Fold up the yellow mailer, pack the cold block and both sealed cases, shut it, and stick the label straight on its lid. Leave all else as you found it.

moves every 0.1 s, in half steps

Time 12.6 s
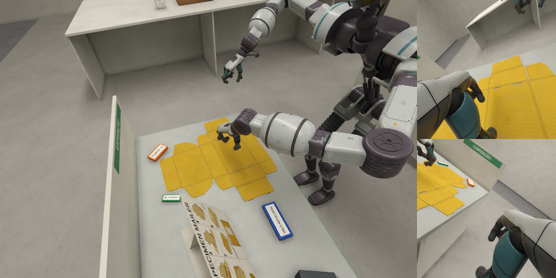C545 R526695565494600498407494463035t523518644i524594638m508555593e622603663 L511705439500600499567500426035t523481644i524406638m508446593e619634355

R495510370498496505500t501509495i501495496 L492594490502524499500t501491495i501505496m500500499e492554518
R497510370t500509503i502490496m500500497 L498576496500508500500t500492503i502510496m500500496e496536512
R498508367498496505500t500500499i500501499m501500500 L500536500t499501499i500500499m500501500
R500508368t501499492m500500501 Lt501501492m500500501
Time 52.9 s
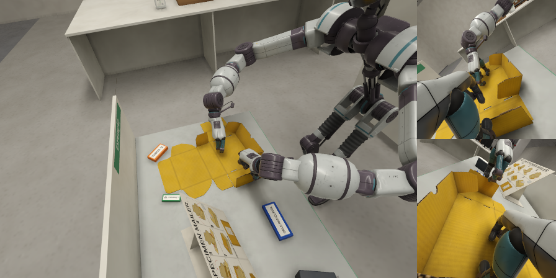C545 R501725455500600497501497400031t526522633i525594635m508555593e548659581 L529705401492599514547516413021t525470631i525413634m509446587e651659344

Rt501496501 L490536508t500497501i501504499m500500496
Ri497515506 L499542492491500495500t500498501i501504499m500500496
L505544476476500484500t500499502i501504499
L505528476474500483500t500498501i500504500m500499497
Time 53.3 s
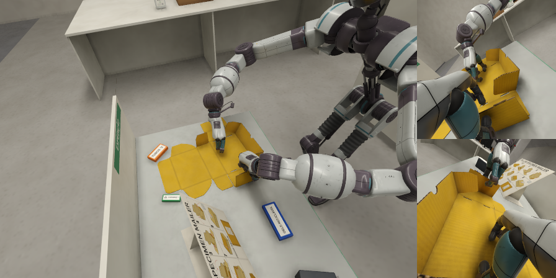C545 R501725455500600497501497400032t526521633i525593635m508555593e547659581 L530711400496600507548508413014t525466631i526418633m509446583e649660345

L499512487t500497500i500503500
Ri496516506 L497506497t500494499i501506499m500499498
R500542500 Lt500493499i501506499
Rt500497501 Lt501492499i501506499m500500499
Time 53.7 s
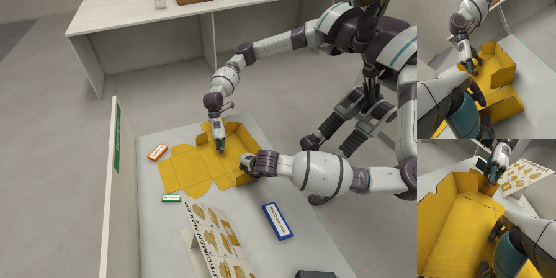C545 R501725455500600497502497400032t526521633i524593635m508555593e547658581 L531711398500600500548500412006t525461631i527424632m509444580e648658345

Lt500494498i500505499m500500499
Lt500495499i500504500m500500499
Rt500496501 Lt500495499i501504500
Lt500494499i500504500m500500499
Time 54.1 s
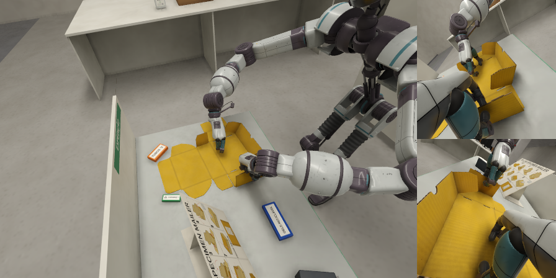C545 R501725455500600497501497400032t526521633i524593635m508555593e547658581 L531711398500600500548500412000t525455631i528429632m509444579e648658345

Rt500496500 Lt500494498i500504499
Lt500494498i500504499
Rt502495500 Lt500494498i500504499
Lt500493498
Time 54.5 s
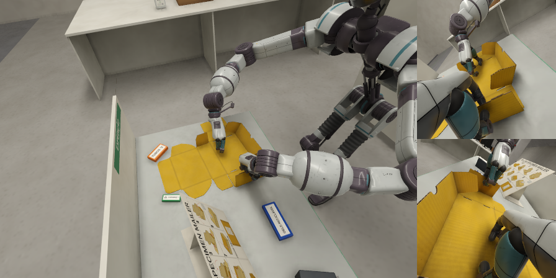C545 R501725455500600497501497400032t525521632i524593635m508555593e547658581 L531711398500600500548500412000t525453631i528433632m509444579e648658345

Rt503494501 Li501504499
Rt504494501 Lt501493498i501505499
Lt501493497
Rt504494500 Lt501492497i501506498
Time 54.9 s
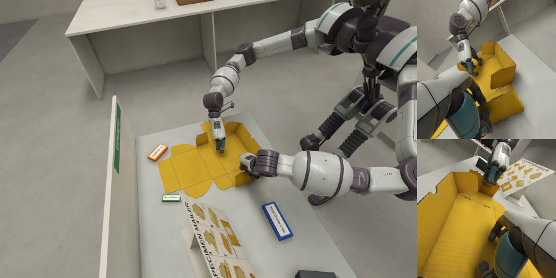C545 R501725455500600497502497400033t526520633i524593635m508555593e547658581 L531711398500600500548500412000t525452632i528433633m509444578e648658345

Rt503493500
Lt501491496
L493502503497500497500i501506497
L487484516486500493500
Rt503493500 L479464534478500487500
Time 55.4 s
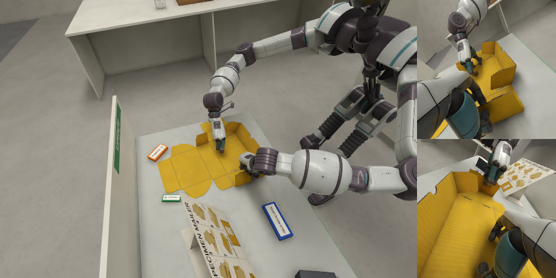C545 R501725455500600498502498400034t527519633i524593635m508555593e547658581 L531710399502600497548496412000t525452632i528433634m509444578e646657345

L473450550474500485500e428454520
L470448560477502486500e423454527
Rt502494500 L468452565480502487500
Ri497515505 L468462569481500490500
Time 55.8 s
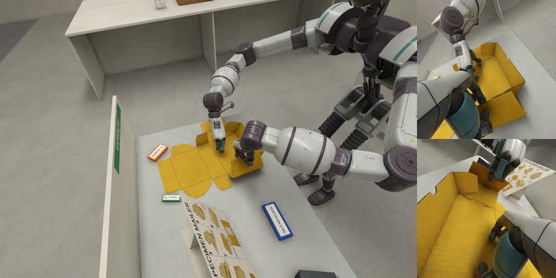C545 R501725455500600498502498400035t527518633i524593635m508555593e547658581 L527699409511597480547478414000t524453633i528432635m509444578e631648350

L465474574484500492500
L465484574486500493500
L468500569490500491500
L472510559493500492500t501493497i501506496e447490541
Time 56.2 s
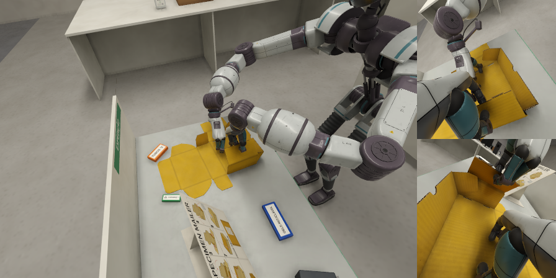C545 R501725455500600498502498400035t527518633i524593635m508555593e547658580 L522694423516594470546466418000t524453632i528432635m509444578e617645359

L481512534t500498499i500502499
L489510511t501500500i500500499
Lt500501500i500499500
hold
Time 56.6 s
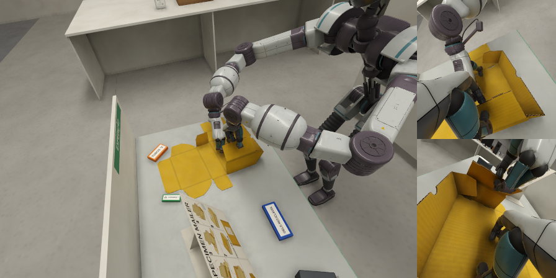C545 R501725455500600498502498400035t527518633i524593635m508555593e547658581 L520695427517593468545464418000t524454633i528430635m509444578e613644362

Lt500501500i500499500
Ri497514505 L493504499500500500500t501503500i500498500
Ri497514504 Li500497499
Li500498499
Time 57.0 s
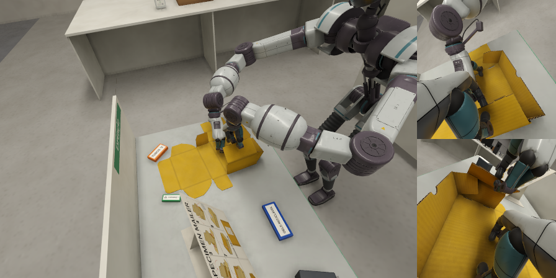C545 R501725455500600498502498400035t527518633i524593635m508555593e547658581 L520695427517593468545464418000t524457633i528428635m509444578e613644362

hold
L491494495503500501500t500502499i500499500
L483452479516500508500t500507500i499495500m500501506
L467420455530500516500t500504500i499497501m500500507
